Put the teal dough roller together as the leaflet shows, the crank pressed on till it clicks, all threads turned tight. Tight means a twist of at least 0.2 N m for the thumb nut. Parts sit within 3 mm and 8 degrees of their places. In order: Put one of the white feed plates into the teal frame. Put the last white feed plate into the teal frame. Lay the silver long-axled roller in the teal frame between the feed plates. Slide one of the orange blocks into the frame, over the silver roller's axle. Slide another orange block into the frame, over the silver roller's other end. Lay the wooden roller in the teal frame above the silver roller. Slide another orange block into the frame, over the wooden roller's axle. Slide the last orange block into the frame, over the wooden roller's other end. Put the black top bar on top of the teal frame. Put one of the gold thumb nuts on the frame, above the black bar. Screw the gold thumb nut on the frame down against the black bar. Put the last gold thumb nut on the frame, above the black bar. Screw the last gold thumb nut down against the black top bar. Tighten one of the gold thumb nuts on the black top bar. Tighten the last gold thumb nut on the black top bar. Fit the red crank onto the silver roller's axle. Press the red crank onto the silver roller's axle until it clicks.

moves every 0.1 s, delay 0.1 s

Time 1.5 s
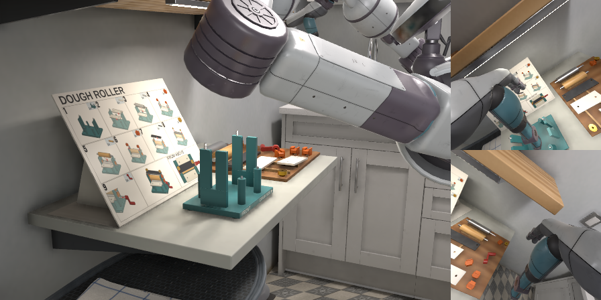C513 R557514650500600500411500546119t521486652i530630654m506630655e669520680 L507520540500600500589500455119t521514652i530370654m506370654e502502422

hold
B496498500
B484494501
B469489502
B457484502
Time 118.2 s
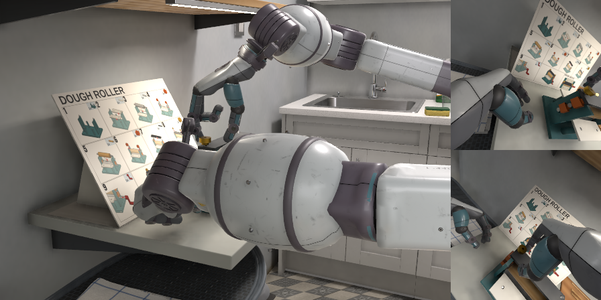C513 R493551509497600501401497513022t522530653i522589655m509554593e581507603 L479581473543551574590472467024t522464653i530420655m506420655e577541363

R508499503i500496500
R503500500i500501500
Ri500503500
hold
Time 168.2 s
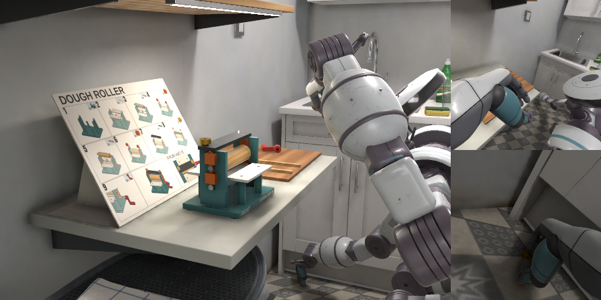C513 R596811822500600503493497600013t524533633i526579635m509554593e659705712 L574549562555576534552500415024t522464653i530420655m506420655e590588446

Rt500504500i500495500
Rt500500499i500499499
Rt500502499i500498499m500500497
R500501499i501497498m500499496
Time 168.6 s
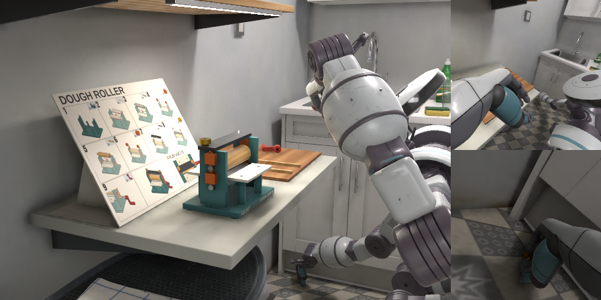C513 R596811822500600503493497600011t524535633i526577635m509554593e659705712 L574549562555576534552500415024t522464653i530420655m506420655e590588446

R500501499
Rt501504499i501495499m500500496
Rm500500496
Rm500500496
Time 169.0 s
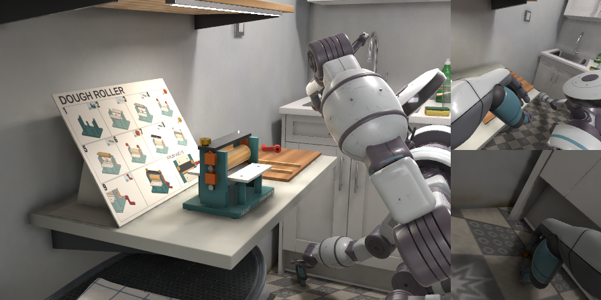C513 R596812822500600503493497600009t524536633i527576635m509554588e659705712 L574549562555576534552500415024t522464653i530420655m506420655e590588446

R500502500m500500496
hold
Rm500500496
hold
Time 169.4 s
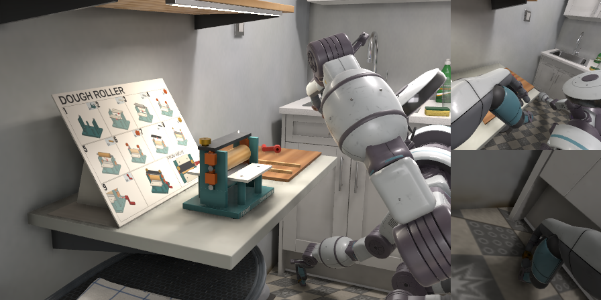C513 R595812822500600503493497600009t524536633i527576635m509554583e659705712 L574549562555576534552500415024t522464653i530420655m506420655e590588446

Rm500501497
hold
hold
R500499499m500501499
R500496498
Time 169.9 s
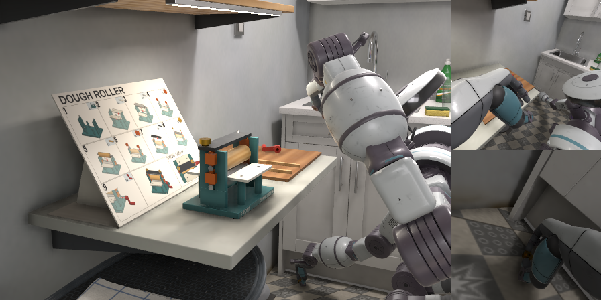C513 R595811822500600503493497600009t524536633i527576635m509555580e659705712 L574549562555576534552500415024t522464653i530420655m506420655e590588446

R499493497
R498491496
R496492492
R494492489
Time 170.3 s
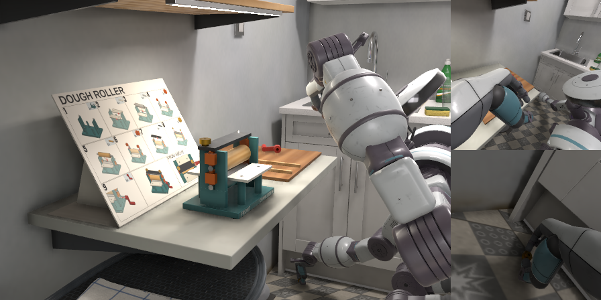C513 R595809820500600503493497600010t524536633i527576636m509556579e662706710 L574549562555576534552500415024t522464653i530420655m506420655e590588446

R491490484
R491489481
R493494487
R498498496
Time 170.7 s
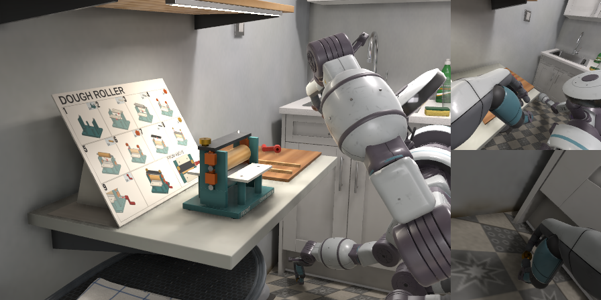C513 R591804813500600504493496600010t524536633i527576636m509556579e665710704 L574549562555576534552500415024t522464653i530420655m506420655e590588446

hold
hold
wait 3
R500500501
hold
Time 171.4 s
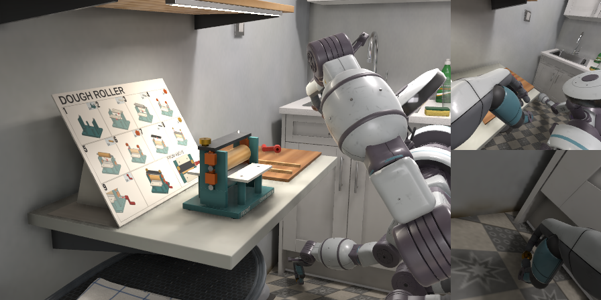C513 R591804813500600503493497600010t524536633i527576636m509556579e665710703 L574549562555576534552500415024t522464653i530420655m506420655e590588446

hold
hold
R500495492
R500488482
R502481473500499500500
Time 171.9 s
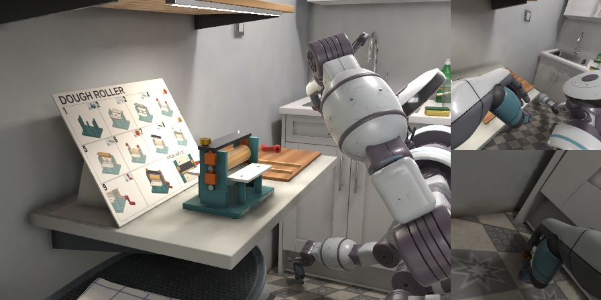C513 R591803812500600503493497600010t524536633i527576636m509556579e666711703 L574549562555576534552500415024t522464653i530420655m506420655e590588446

R506477468
R513473467500497500500
R518470468499495500500
R522469469499495500500
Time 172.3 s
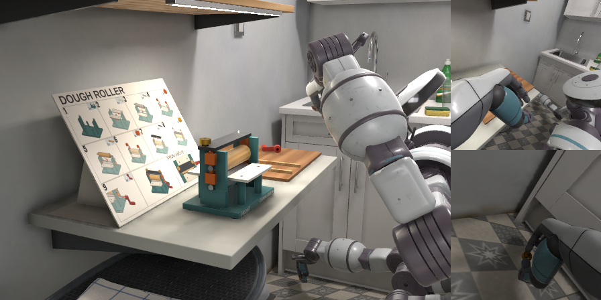C513 R594793799500600504490496599010t524536633i527576636m509556579e678716691 L574549562555576534552500415024t522464653i530420655m506420655e590588446

R523469470499495500500
R524470470499495500500e544498485
R524469471499494500500
R523469470499494500500
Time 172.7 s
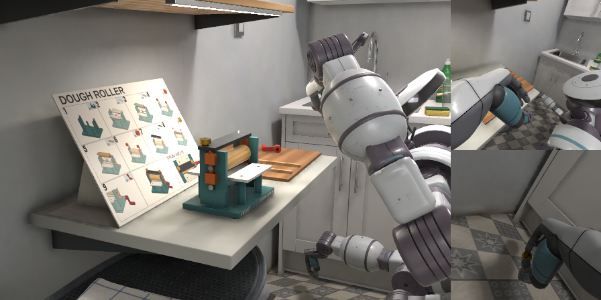C513 R604780786499600504483496598010t524536633i527576636m509556579e697717683 L574549562555576534552500415024t522464653i530420655m506420655e590588446

R523470470499495500500
R523471471499495500500
R521472473499495500500
R517477479499496499500
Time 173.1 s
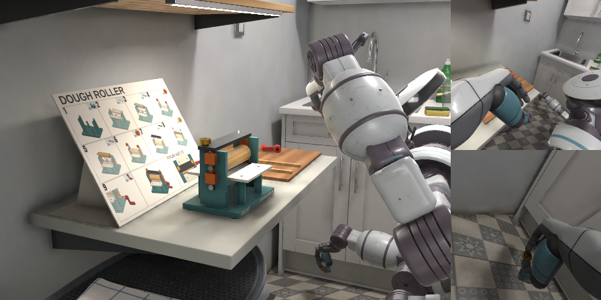C513 R614767773498600504475496597010t524536633i527576636m509556579e714714676 L574549562555576534552500415024t522464653i530420655m506420655e590588446

R512484485499497499500
R507492493
R502498498
R500500500
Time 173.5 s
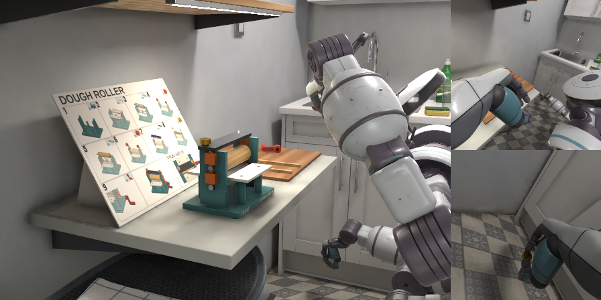C513 R619759766499600503470497595010t524536633i527576636m509556579e723712673 L574549562555576534552500415024t522464653i530420655m506420655e590588446

hold
hold
R500498500 L500498500e500498500
R500493500e498496496 L501494500e499495500
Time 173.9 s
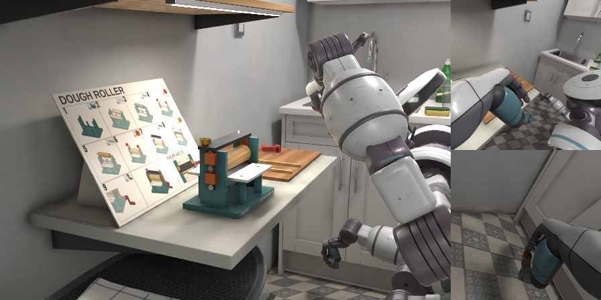C513 R619759766499600503470497595010t524536633i527576636m509556579e723712673 L574549562555576534552500415024t522464653i530420655m506420655e590588446

R500488500e496494493 L501488500e497491501
R500483500e495490493 L501483499e495487502
R500478501e495486494 L501479500e490486503
R499474501501500501500e495483494 L501475500e483487506
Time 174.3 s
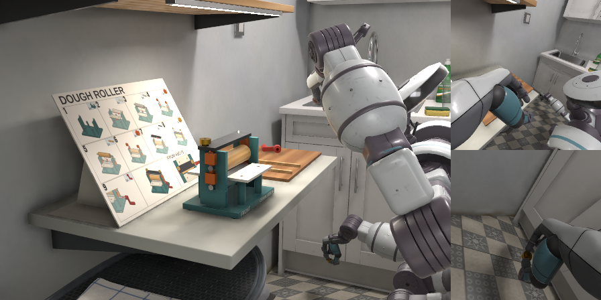C513 R619753766499600503470497595010t524536633i527576636m509556579e721709671 L574543562555576534552500415024t522464653i530420655m506420655e589584446

R499472500e495483495 L501473500e490480504
R499475500e496483496 L501476500e500476500
R499478500e496482497 L501478500500500501500e509472496
R500480500e496481497 L500478500e514470495
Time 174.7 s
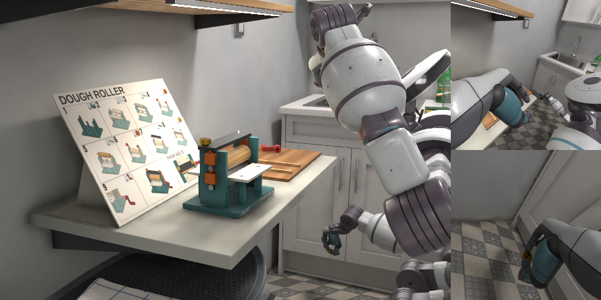C513 R619741766498600504470496595010t524536633i527576636m509556579e719702669 L575532561555577534552500415024t522464653i530420655m506420655e586576447

R500479500e496481496 L500478500e514469495
R500480500e496480496 L500480500e507475497
R500479500e497479497 L500479500e504477498
R500480500e497479497 L500480500e503478498
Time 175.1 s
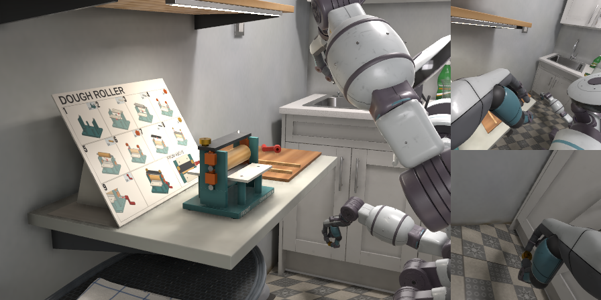C513 R619732766498600504470496595010t524536633i527576636m509556579e718693667 L575522561554577534552501415024t522464653i530420655m506420655e591563445

R500479500e497479497 L500479500e505476498
R500478500e496479497 L500479500e507474497
R500480500e496479496 L500480500e505476498
R500481500e497479496 L500480501e504477498
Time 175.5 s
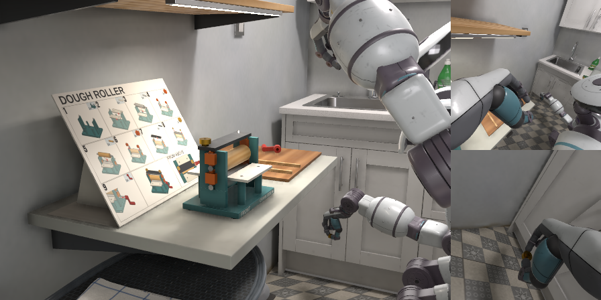C513 R619723766498600504470496595010t524536633i527576636m509556579e716684666 L575513561554577534552500415024t522464653i530420655m506420655e594551444

R500480500e497479497 L499480501e505475498
R500479500e497479497 L499480500e505475498
R500479500e496480497 L500479500e505475498
R500480500e496480497 L499480500e505476498
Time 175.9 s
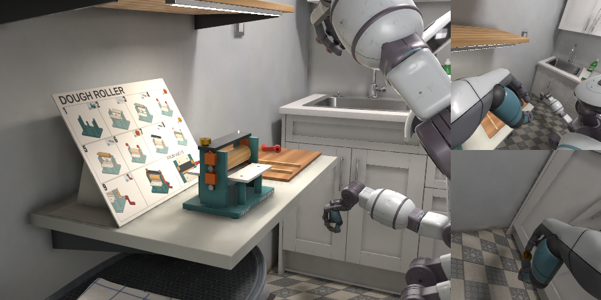C513 R619714766498600504470496595010t524536633i527576636m509556579e715675664 L575504561554577534552500415024t522464653i530420655m506420655e596540443

R500481500e497480497 L499481501e504477498
R500481500e497480496 L499480501e504476499
R500480500e496481496 L499480500e504476499
R501481500e496481496 L499481500e503478499
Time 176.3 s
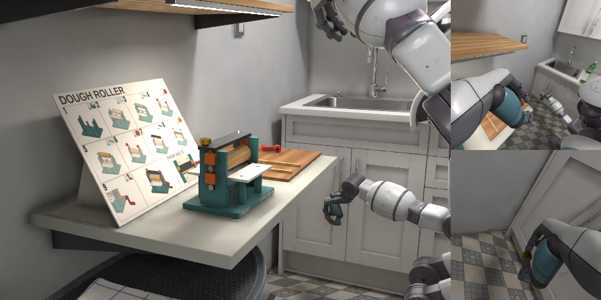C513 R619705766498600503470496595010t524536633i527576636m509556579e714666663 L575495562554577534552500415024t522464653i530420655m506420655e598529443

R501484499e496481495 L499484501e500482500
R501489499500500499500e496483495 L499488501500500499500e497488500
R501494500e495490495 L499493501e496495501
Re496497496
